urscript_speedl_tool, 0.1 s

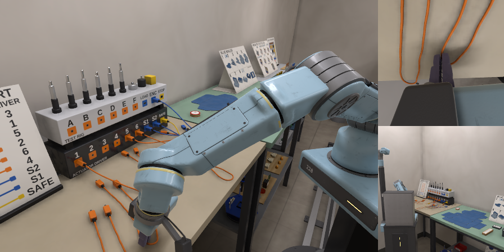R -92 438 377, -23 97 12, 47 1 88, 3. Base. Camera 1325, 0 41 91, 100 -1 0

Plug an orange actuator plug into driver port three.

speedl(in_tool([-0.046, -0.025, 0.001, -0.14, -0.03, 0.46]), a=5)
rq_move(255)
set_base([0.000, 0.000, 0.00])
